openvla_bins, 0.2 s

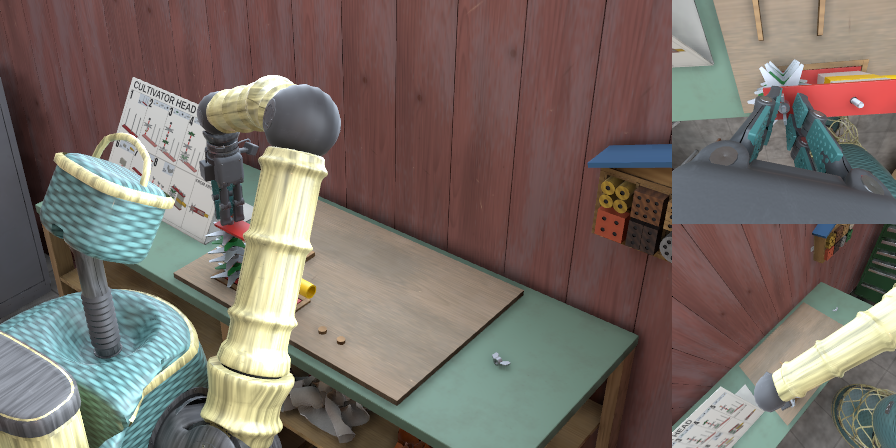R -227 -25 1928, 2 85 53, 46 46 -76, 18. Camera 1194, -3 -84 -54

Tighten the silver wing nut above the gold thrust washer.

128 128 128 129 144 138 28
